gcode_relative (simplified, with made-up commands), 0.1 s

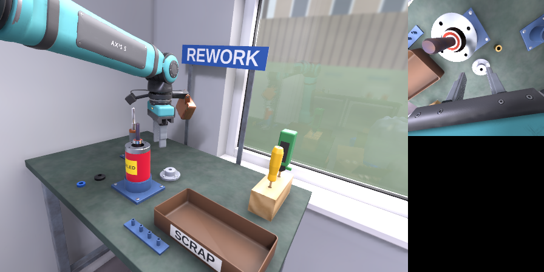R 615 424 929, 0 0 -100, -2 100 0, 44. Camera 415 -178 1168, 49 81 -32, 87 -49 9

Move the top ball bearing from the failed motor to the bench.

G91 G1 X-13.2 Y-3.3 Z14.1 A0.0 B-0.1 C3.8 S44.0
